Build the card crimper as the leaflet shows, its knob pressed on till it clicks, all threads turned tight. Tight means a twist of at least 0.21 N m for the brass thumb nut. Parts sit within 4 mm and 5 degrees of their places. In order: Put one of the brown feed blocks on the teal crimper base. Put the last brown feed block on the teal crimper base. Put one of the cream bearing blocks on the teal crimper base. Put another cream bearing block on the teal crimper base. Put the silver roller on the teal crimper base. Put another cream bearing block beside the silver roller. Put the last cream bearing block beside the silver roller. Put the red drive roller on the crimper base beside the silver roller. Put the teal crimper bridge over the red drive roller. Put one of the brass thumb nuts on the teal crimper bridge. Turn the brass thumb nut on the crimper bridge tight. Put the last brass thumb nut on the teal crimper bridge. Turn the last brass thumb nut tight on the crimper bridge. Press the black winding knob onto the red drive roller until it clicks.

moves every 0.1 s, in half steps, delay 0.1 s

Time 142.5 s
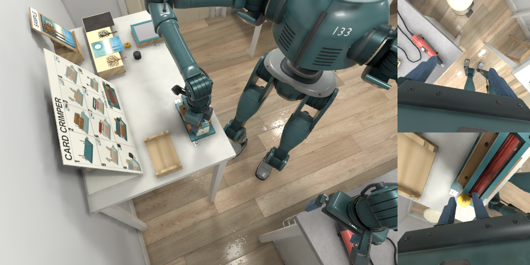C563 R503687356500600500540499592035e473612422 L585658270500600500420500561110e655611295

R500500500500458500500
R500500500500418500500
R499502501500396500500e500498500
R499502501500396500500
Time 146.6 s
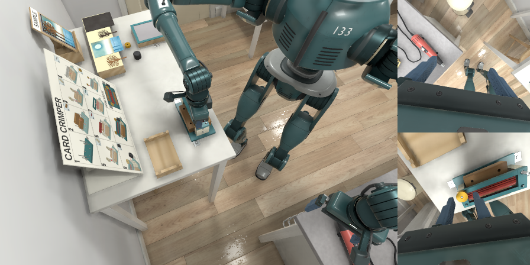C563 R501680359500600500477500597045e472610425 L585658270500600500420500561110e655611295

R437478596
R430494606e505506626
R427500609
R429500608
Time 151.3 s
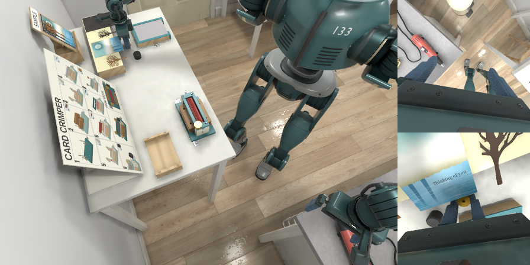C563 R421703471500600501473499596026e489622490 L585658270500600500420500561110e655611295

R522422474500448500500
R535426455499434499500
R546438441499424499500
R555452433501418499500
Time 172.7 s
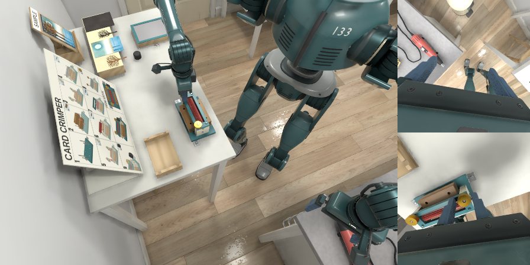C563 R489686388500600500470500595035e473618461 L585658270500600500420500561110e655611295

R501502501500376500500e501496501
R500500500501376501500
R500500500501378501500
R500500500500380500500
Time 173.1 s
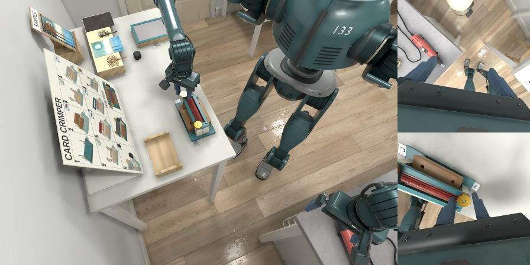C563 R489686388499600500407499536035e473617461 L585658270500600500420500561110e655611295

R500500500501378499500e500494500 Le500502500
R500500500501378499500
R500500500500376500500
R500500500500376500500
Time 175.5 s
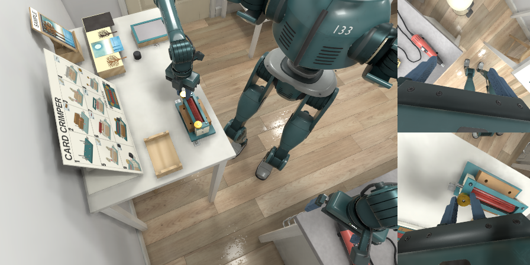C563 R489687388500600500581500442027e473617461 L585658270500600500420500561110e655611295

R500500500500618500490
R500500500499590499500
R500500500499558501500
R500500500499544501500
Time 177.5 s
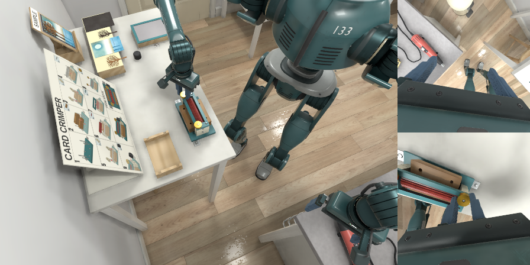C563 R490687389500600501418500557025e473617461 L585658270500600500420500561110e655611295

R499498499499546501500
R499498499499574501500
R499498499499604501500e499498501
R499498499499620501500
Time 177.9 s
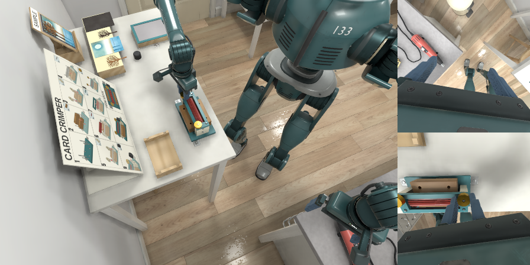C563 R490687389500600501452500588025e473618461 L585658270500600500420500561110e655611295

R499498499499622501500
R499498499499622501500e499500499
R499498499499622501500
R499498499499622501500
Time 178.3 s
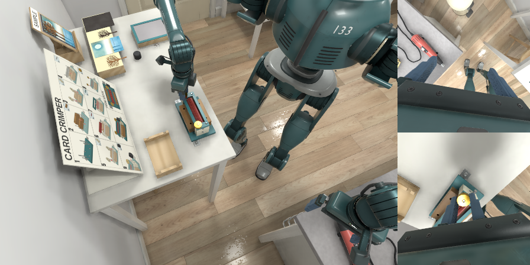C563 R490687388500600500538499593025e473618461 L585658270500600500420500561110e655611295

R497498500499616501500
R497498500499574501500
R497498500499528501500
Re500492497
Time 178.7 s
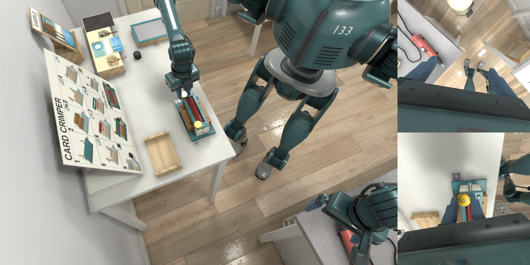C563 R490687388500600500587500550025e473619461 L585658270500600500420500561110e655611295

hold
hold
R500500500500500500500
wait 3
R499500501500448503510
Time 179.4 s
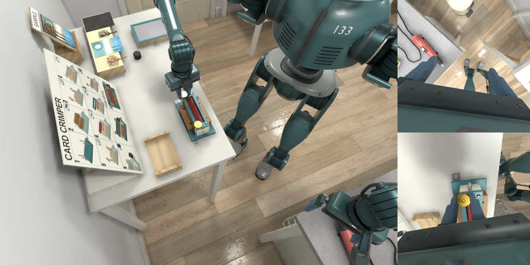C563 R490687388500600500587500549025e473618461 L585658270500600500420500561110e655611295

R497498500500398503500
R500498500501380501500
R500500500501378499500
R500502500501376499500e499494499
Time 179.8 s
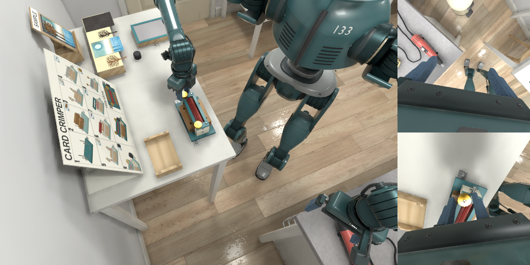C563 R489686388499600500546500589035e473619461 L585658270500600500420500561110e655611295

R500500500500378500500
R500500500500378500500
R501500501501378501500
R500500500501378501500
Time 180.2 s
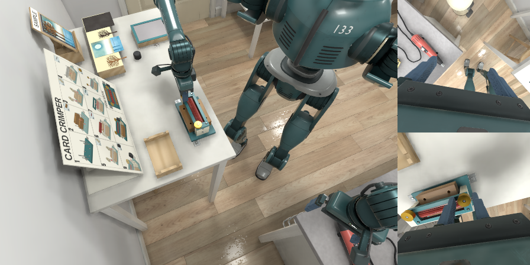C563 R489687388500600500459500591035e473618461 L585658270500600500420500561110e655610295

R501500499500376500500e499494499
R500500500501376499500
R500500500500378500500
R500500500500378500500
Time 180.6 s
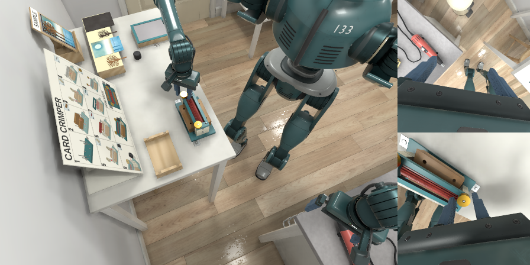C563 R489686388500600500403500525035e473617461 L585658270500600500420500561110e655610295

R500500500500378500500
R500500500501378501500e500494497 Le501500501
R500500500501378501500
R500498500501378499500
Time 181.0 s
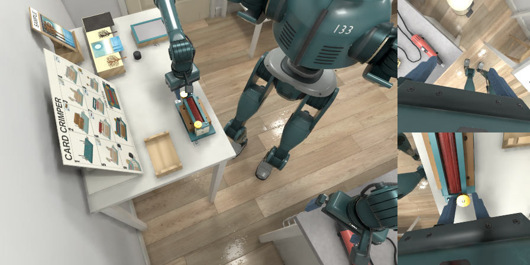C563 R489687388499600500420499441035e473617461 L585658270500600500420500561110e655610295

R500500500501378499500
R500500500500378500500e501494499
R500500500501378501500 Le503504500
R500500500501378501500
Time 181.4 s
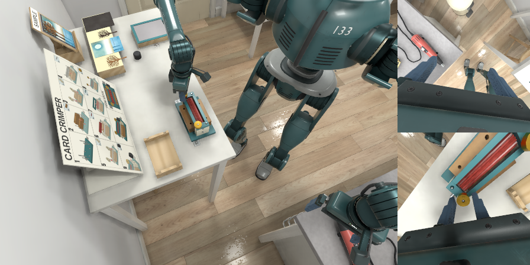C563 R489687388500600500497500400035e473617461 L585658270500600500420500561110e655610295

R500502500503378500500
R499500501501378499500
R500500500500378500500e500494500 Le500502500
R500500500500378500500
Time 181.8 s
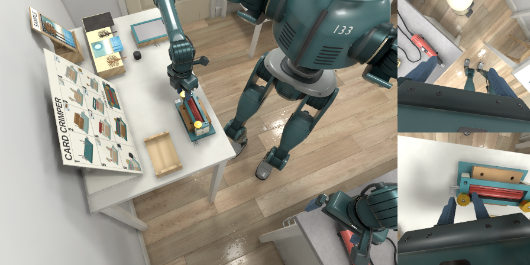C563 R489687388500600500575501434035e473617460 L585658270500600500420500561110e655611295

R500498500501386501500
R500500500500428500500
R500500500500472500500
hold
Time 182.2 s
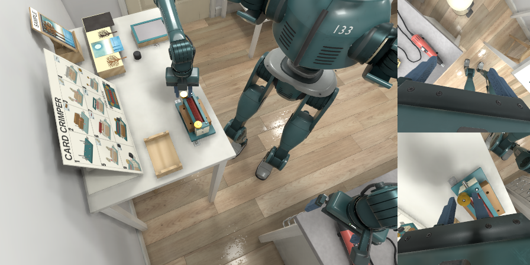C563 R489687388499600500600501504035e473616461 L585658270500600500420500561110e655611295

hold
R500500500500550500484
R500500500500600500500
R500500500500620500500e501500499
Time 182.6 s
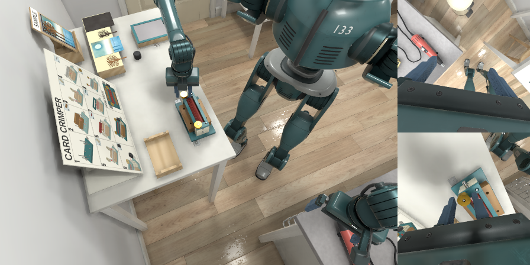C563 R489686388499600500600501493031e473617461 L585658270500600500420500561110e655611295

R500500500500622500500
R500500500499622501500
R500500500497622500492e501498501 Le500502500
R500500500497624500500
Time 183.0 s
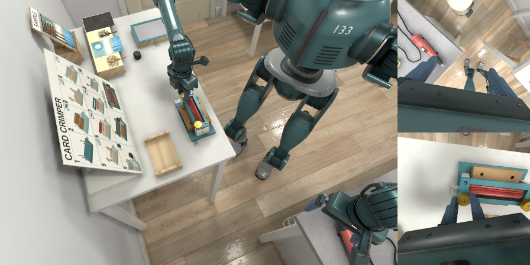C563 R489687388499600500558501419026e473617460 L585658270500600500420500561110e655611295

R500500500499624499500
R500500500497622500500
R501500499497622500500
R501500499497622500500e500498500
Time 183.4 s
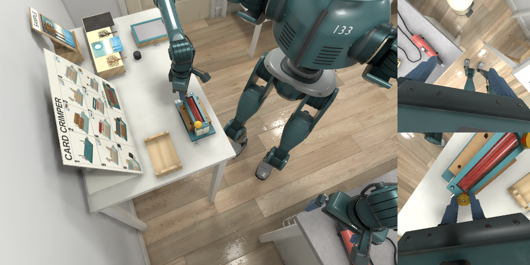C563 R489687389499600501472500404025e473617461 L585658270500600500420500561110e655611295

R500500497497622500500
R500500497499622501500
R500500497499622501500
R500500497499624501500
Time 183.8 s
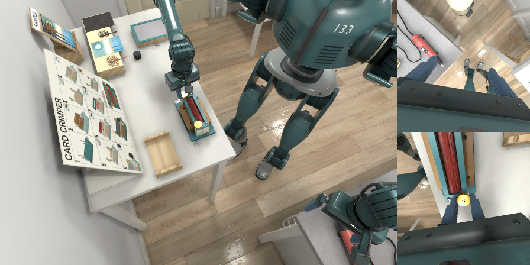C563 R489687389500600501408500461025e473617461 L585658270500600500420500561110e655611295

R499500499499622501500e499498501
R499500499497622503500
R499500499497622503500
R499500499499624501500
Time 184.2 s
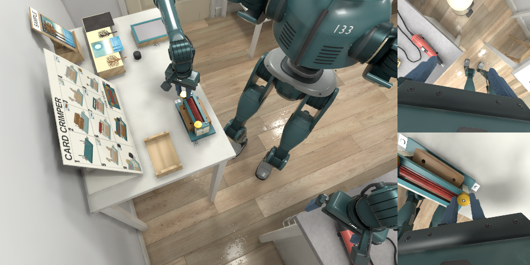C563 R490687389500600501412500548025e473618461 L585658270500600500420500561110e655611295

R499500499499624501500e499498499
R499500499499624501500
R499500499499618501500
R500500500500486500500
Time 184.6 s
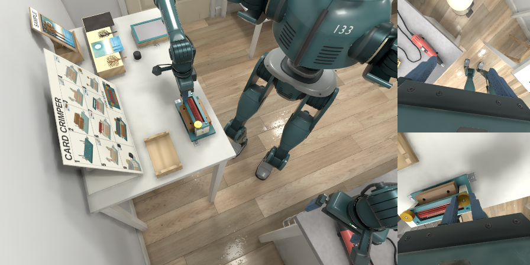C563 R490687388499600500482500598026e473618461 L585658270500600500420500561110e655611295

hold
hold
hold
hold
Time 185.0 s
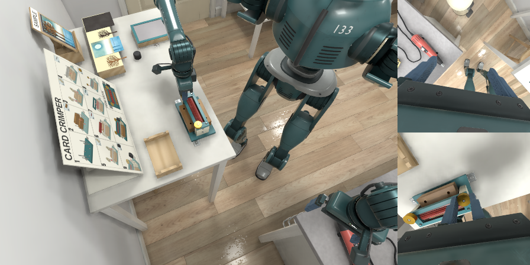C563 R489687388499600500477500597026e473619461 L585658270500600500420500561110e655611295

R501500501500498500490
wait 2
R500500500501504499500
R500500500500512500500
R500500500500520500500
R500500500500522500500
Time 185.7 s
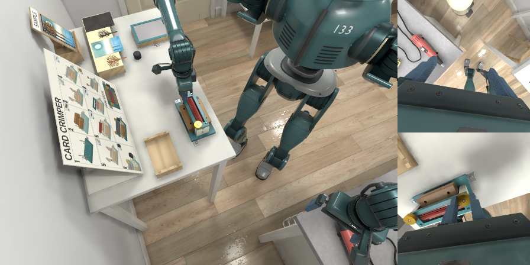C563 R489687388499600500479500598026e473619461 L585658270500600500420500561110e655611295

R500500500500518500500
R500500500500512500500
R500500500500510500500
R500500500500510500500
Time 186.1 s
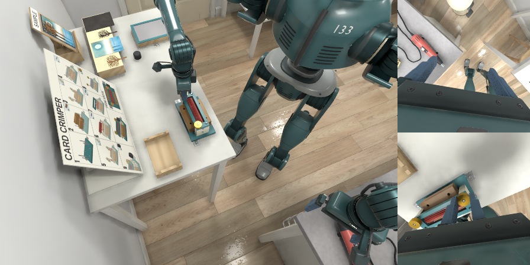C563 R490687388499600500489500599025e473619461 L585658270500600500420500561110e655611295

R500500500500510500500
R500500500500510500500
R500500500500508500500
R500500500500508500500
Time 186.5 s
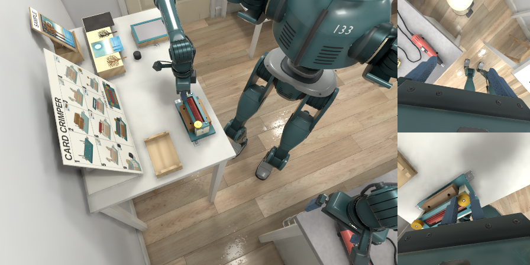C563 R490687388499600500494500600025e473619461 L585658270500600500420500561110e655611295

R500500500500510500500
R500500500500510500500
R500500500500510500500
R500500500500510500500
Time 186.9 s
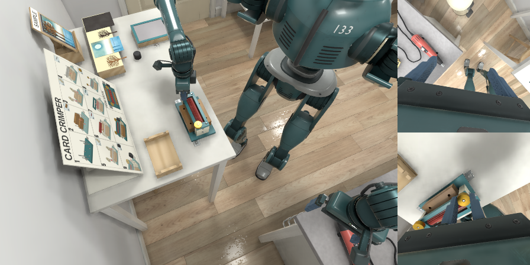C563 R490687388499600500498500600026e473619461 L585658270500600500420500561110e655611295

R500500500500510500500
R500500500500510500500
R500500500500510500500
R500500500500508500500e499492499
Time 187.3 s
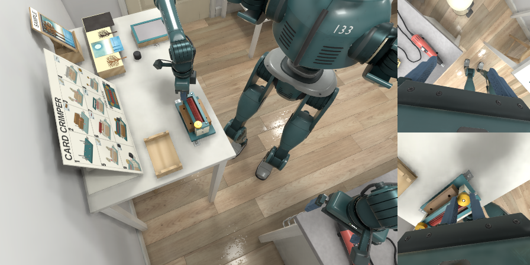C563 R490687388500600500504500600026e473619461 L585658270500600500420500561110e655611295

R500500500500508500500
R500500500500510500500
R500500500500514500500
R499500501500518500500
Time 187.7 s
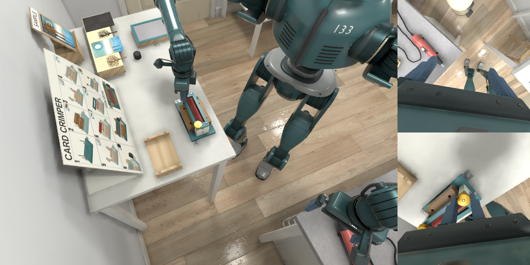C563 R490687388499600500508500600026e473618461 L585658270500600500420500561110e655611295

R499500501500522500500
R500500500500522500500
R500500500500522500500
R500500500500520500500
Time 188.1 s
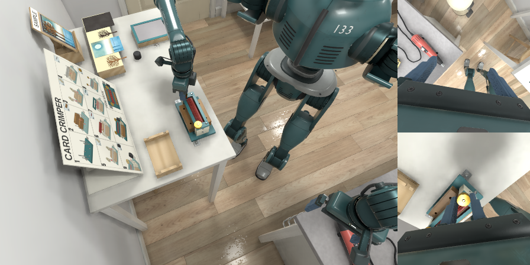C563 R490687388500600500521500598027e473618461 L585658270500600500420500561110e655611295

R500500500500520500500
R500500500500520500500
R500500500500514500500
hold
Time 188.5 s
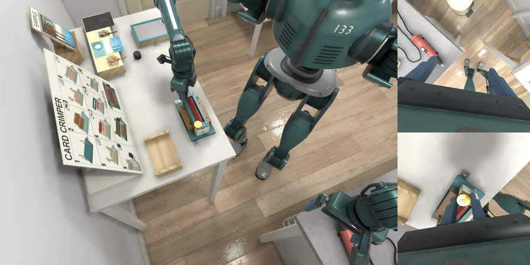C563 R490687388500600500535500594027e473618461 L585658270500600500420500561110e655611295

hold
hold
R500500500500502500500
R500500500500508500500
R500500500500516500500
